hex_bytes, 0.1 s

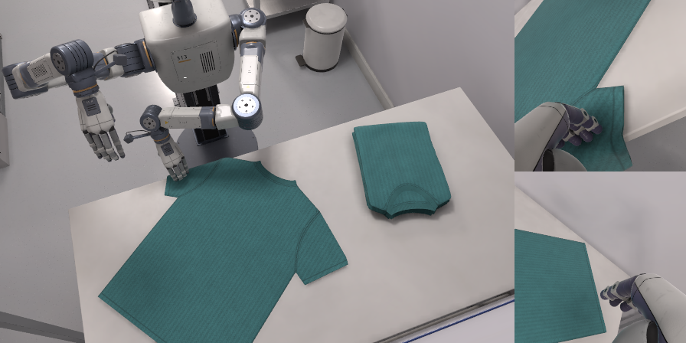R -407 888 574, 0 100 0, 32 0 -95, 96, tips 15 -12 123, 21 106 124, 4 106 125, -13 107 122, -28 104 102. L -368 1311 709, -6 99 12, -48 -13 87, 85, tips 15 4 125, 21 -97 126, 4 -95 125, -12 -98 122, -28 -98 106. Base. Camera 1333, -3 89 46, 100 4 0

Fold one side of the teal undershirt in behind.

8008008008008008000008008008008008008008008008008008008008008008007FA7B880180080080019B800800800800800800800800800800800800800800800800800800
